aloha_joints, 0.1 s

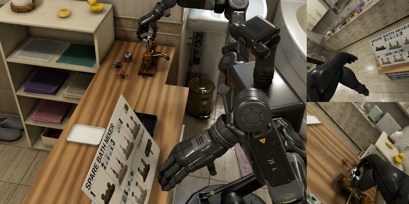R joints 53 119 -44 96 117 -56 -9, 350 -603 1010, 1 0 -100, 99 -11 1, 28, tips 15 17 124, 15 76 125, 6 45 62, -10 42 56, -22 41 51. L joints 129 66 -60 93 89 -115 27, 406 393 1215, 0 0 -100, -100 0 0, 96, tips 15 12 123, 21 -106 124, 4 -106 125, -13 -107 122, -28 -104 102. Torso joints 197. Base. Camera 579 870 1838, -14 -76 -64, -99 16 2
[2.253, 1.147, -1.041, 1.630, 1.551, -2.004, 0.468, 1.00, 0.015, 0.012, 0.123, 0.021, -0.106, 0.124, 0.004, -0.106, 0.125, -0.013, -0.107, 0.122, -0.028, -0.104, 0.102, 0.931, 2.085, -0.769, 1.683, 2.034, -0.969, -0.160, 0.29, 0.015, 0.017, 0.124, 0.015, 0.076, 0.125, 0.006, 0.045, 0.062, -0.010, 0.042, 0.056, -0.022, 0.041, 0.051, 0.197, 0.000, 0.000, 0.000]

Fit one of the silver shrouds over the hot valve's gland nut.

[2.253, 1.146, -1.041, 1.629, 1.550, -2.004, 0.467, 1.00, 0.015, 0.012, 0.123, 0.021, -0.106, 0.124, 0.004, -0.106, 0.125, -0.013, -0.107, 0.122, -0.028, -0.104, 0.102, 0.959, 2.073, -0.816, 1.645, 2.045, -0.970, -0.225, 0.13, 0.016, 0.033, 0.122, 0.017, 0.059, 0.122, 0.006, 0.045, 0.062, -0.011, 0.043, 0.056, -0.021, 0.041, 0.052, 0.197, 0.000, 0.000, 0.000]
